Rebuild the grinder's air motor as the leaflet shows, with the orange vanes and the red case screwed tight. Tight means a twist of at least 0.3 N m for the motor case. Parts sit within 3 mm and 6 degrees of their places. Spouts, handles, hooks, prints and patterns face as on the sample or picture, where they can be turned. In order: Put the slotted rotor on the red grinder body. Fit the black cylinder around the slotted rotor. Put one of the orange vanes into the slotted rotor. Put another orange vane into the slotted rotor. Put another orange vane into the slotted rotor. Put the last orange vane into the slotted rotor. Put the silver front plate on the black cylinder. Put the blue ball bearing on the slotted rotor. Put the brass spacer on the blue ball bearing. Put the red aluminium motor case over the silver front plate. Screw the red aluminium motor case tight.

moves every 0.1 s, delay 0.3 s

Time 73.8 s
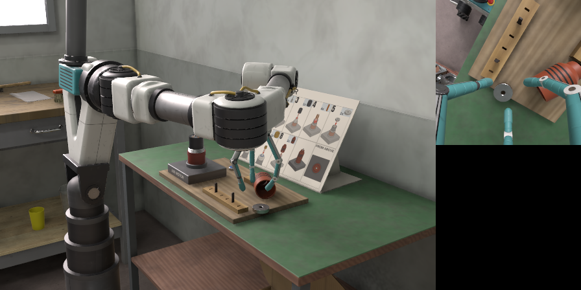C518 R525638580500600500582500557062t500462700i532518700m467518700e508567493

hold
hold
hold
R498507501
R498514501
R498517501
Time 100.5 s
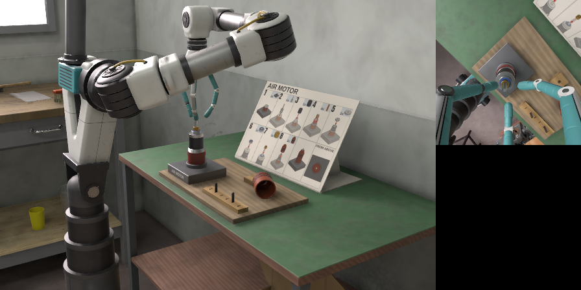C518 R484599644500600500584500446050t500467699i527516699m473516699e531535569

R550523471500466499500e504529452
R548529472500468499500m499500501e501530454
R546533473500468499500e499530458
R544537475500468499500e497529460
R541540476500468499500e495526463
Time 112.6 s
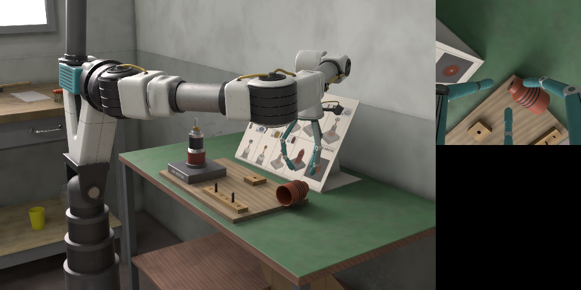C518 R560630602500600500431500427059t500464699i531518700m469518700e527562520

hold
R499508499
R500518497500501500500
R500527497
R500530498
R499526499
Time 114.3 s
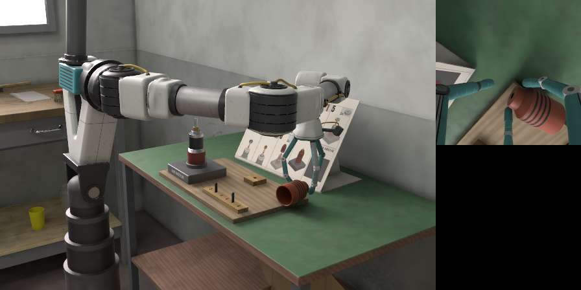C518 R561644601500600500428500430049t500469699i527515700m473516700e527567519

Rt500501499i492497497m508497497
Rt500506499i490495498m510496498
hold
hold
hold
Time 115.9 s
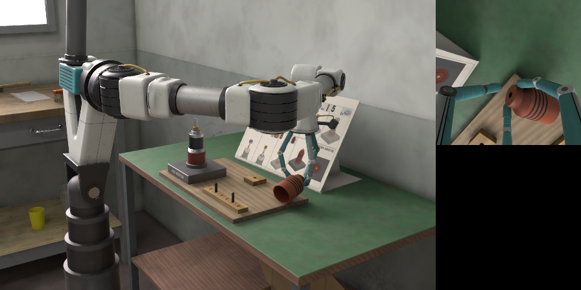C518 R557639604500600500428500430037t500479698i524509699m475512699e527565520

R481487501
R482487494
R482489489500500500500
R483491486
R482493485
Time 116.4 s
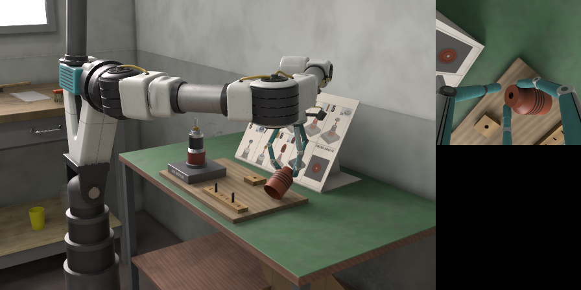C518 R549633607500600500428500430037t500479698i524509699m475512699e527563520

R482494485
R482496485
R483499485
R483501486
R484503487
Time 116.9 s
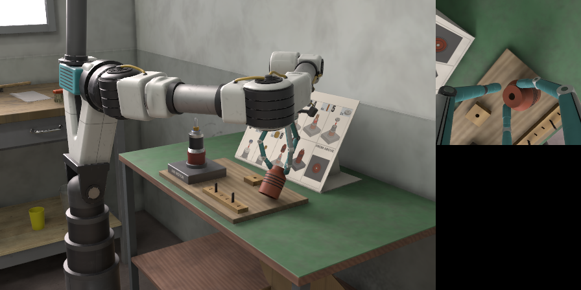C518 R542630601501600500428501430037t500479698i524509699m475511699e524563513

R486504489i491500498
R489505491
R493504495
hold
hold
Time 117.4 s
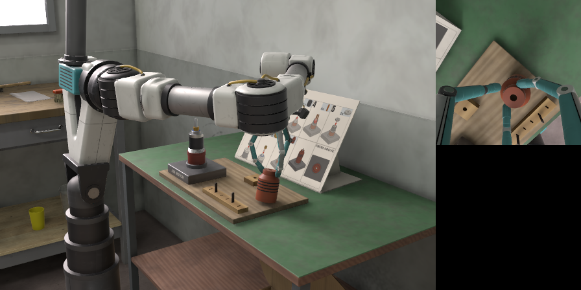C518 R536630595501600500428501430036t500479698i524509699m475511699e520564507

R499501500
hold
hold
hold
hold
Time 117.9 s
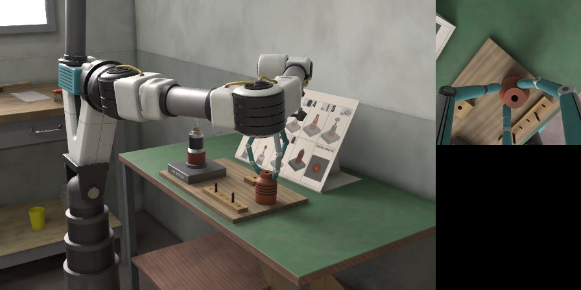C518 R534631594500600500428500430037t500479698i524510699m475511699e520564507

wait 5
Rt500498500i493500499m508499498
Rt500490501i501505500m499504499
R500501501500501500500t500480502i511511501m489509500
Rt500478502i515512501m485511501
R499499501i514509501m487509501
Rt500494500i507504500m494504500
R496498499i502501500
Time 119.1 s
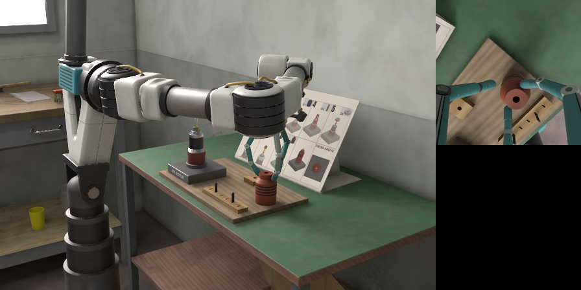C518 R534632594500600500428500431057t500464699i530517699m470517699e520564507

R493498496
R492498494
R491498494500499500500
hold
hold
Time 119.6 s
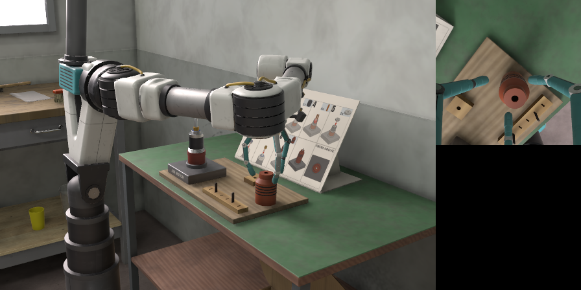C518 R533631593500600500428500431079t500454700i540523700m461523699e519564506

hold
hold
R498503499
R497508499
R497513498
R498514499
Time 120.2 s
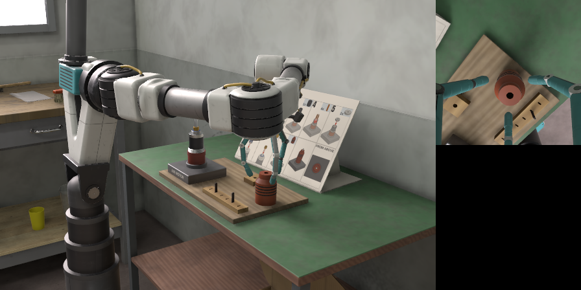C518 R532632592500600500428500430079t500454700i540523700m461523699e518564504

R498513500
R498510501
hold
hold
hold
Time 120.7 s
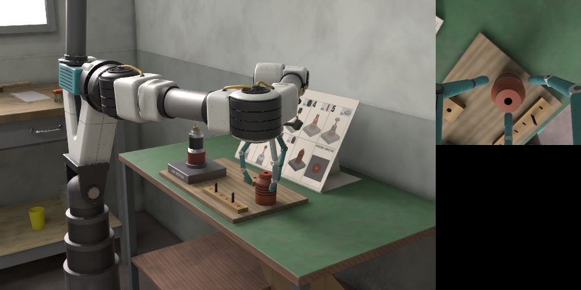C518 R532637591500600500428500430079t500454700i540523700m461523699e517566504

R499499500
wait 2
Rt500506500i495497500m505497500
Rt500511500i490494500m510494500
Rt500512500i490494500m510494500
Rt500504499i495497499m505497499
Rt500510498i488493498m511493498
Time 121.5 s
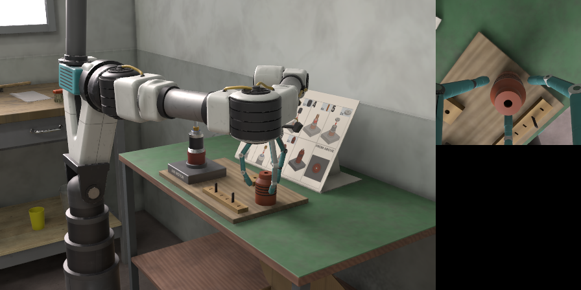C518 R532638591500600500428500430069t500460700i536521700m465520699e517566504

Rt500515496i482489495m519489495
Rt500518496i479488494m522488494
hold
R499496501m520487494
R499490501
R497481503500493500500
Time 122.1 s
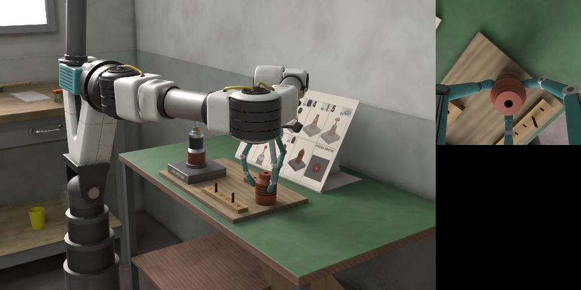C518 R532638591500600500428500430054t500467699i529517699m471517699e517566504

R492471507500480500500e502491502
R487461512500464500500e506487509
R483454517500449499500e509486514
R480450521500440499500e512486519
R477450524500435500500e514484523
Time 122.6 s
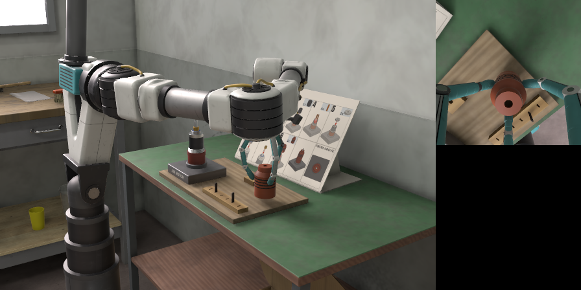C518 R530630593500600500444500417054t500467699i529517699m471517699e519563505

R475452526500433500500e515482528
R474454528499433500500
R472457529500433500500
R471461531500433500500
R469465533500433500500e515485539
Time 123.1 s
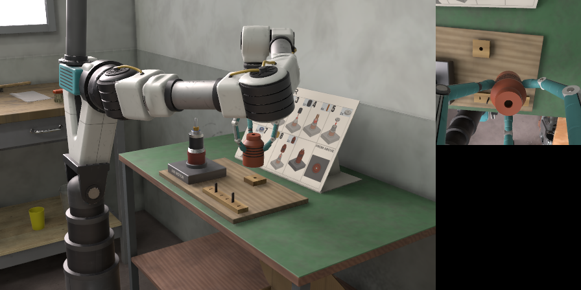C518 R521609603500600500534500406054t500467699i529517699m471517699e525556517

R467468535500432500500e513483543
R464472538500432500500e510477544
R463476540500432500500e508477547
R461480542500433500500e504472547
R460483544500433500500e503477551
